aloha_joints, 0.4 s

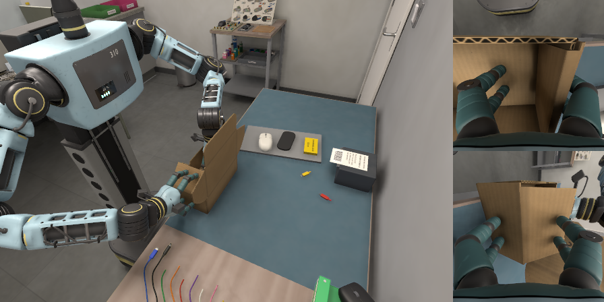R joints 11 58 -35 107 115 -52 -79, 403 -124 883, 8 88 -47, 4 46 88, 82, tips 19 -49 130, 19 49 131, -19 50 131, -19 -50 131. L joints 55 24 -79 97 57 -93 -26, 417 59 820, 1 6 -100, 10 99 6, 66, tips 18 41 131, 19 -41 131, -19 -41 131, -19 41 131. Torso joints 713. Base. Camera 724 -505 1467, -32 67 -67, 92 38 -6
[0.965, 0.426, -1.380, 1.702, 0.989, -1.619, -0.450, 0.59, 0.018, 0.041, 0.131, 0.019, -0.041, 0.131, -0.019, -0.041, 0.131, -0.019, 0.041, 0.131, 0.195, 1.013, -0.611, 1.867, 2.005, -0.915, -1.386, 0.74, 0.019, -0.049, 0.130, 0.019, 0.049, 0.131, -0.019, 0.050, 0.131, -0.019, -0.050, 0.131, 0.713, 0.000, 0.000, 0.000]

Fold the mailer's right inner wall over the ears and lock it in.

[0.965, 0.413, -1.395, 1.682, 0.976, -1.626, -0.448, 0.59, 0.018, 0.041, 0.131, 0.019, -0.041, 0.132, -0.019, -0.041, 0.132, -0.019, 0.041, 0.131, 0.282, 1.074, -0.726, 2.018, 1.650, -0.794, -1.027, 0.52, 0.019, -0.042, 0.131, 0.019, 0.043, 0.131, -0.019, 0.043, 0.131, -0.019, -0.043, 0.131, 0.712, 0.000, 0.000, 0.000]
